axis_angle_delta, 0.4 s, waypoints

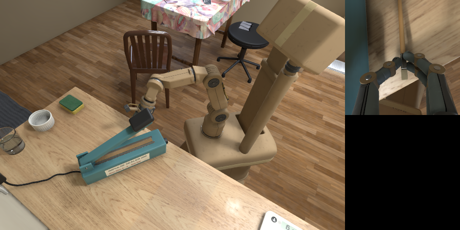R 445 41 37, 42 19 -88, 28 -96 -8, 2, tips 0 -8 121, 10 8 122, -10 10 123. Camera 438 594 790, -16 -61 -77, -98 20 5

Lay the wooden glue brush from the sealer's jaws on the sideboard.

position: 0.1 0.2 -1.8; rotation: -0.62 0.64 -0.45 2.4; gripper: 0.0; thumb: 0.0 0.5 -0.2; index: 0.0 -0.4 -0.2; middle: 0.0 -0.8 -0.4
